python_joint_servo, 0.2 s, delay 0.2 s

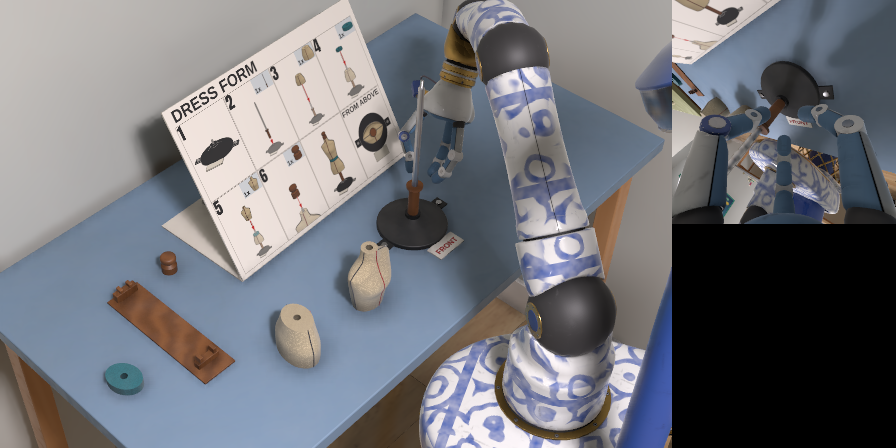R joints 52 46 -15 77 29 89 86, 355 -351 88, 9 55 -83, -93 -26 -27, 37, tips 0 -26 147, 23 13 147, -23 13 147. Torso joints 469. Base. Camera 7 972 1288, 26 -67 -70, -93 -36 0
arm.servo_j([0.907, 0.809, -0.257, 1.339, 0.508, 1.546, 1.509])
arm.gripper.move(0.037)
arm.move_thumb(0.000, -0.026, 0.147)
arm.move_index(0.023, 0.013, 0.147)
arm.move_middle(-0.023, 0.013, 0.147)
torso.move(0.469)
base.move(0.000, 0.000, 0.000)

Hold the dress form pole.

arm.servo_j([0.855, 0.758, -0.248, 1.523, 0.525, 1.413, 1.486])
arm.move_thumb(0.000, -0.027, 0.146)
arm.move_index(0.024, 0.013, 0.146)
